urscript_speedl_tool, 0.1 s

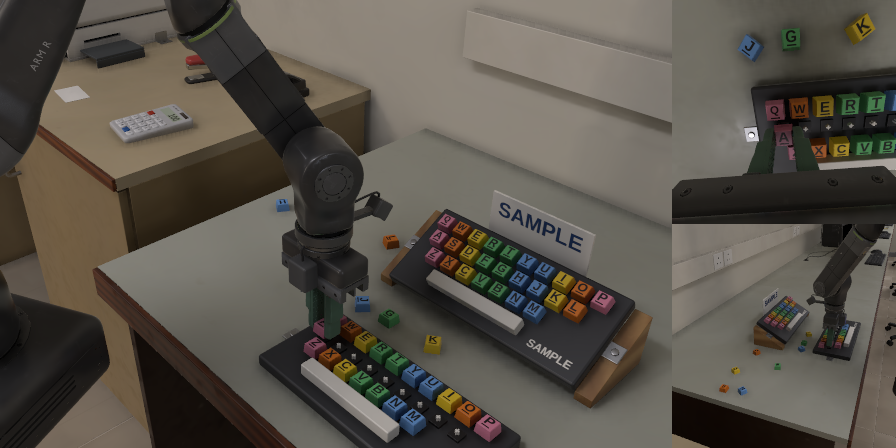R -14 606 731, 0 100 0, 68 0 -74, 20. Base. Camera 654, 0 53 85, 100 0 0

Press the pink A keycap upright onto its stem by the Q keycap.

speedl(in_tool([0.000, 0.000, 0.038, 0.00, 0.00, 0.00]), a=5)
rq_move(255)
set_base([0.000, 0.000, 0.00])
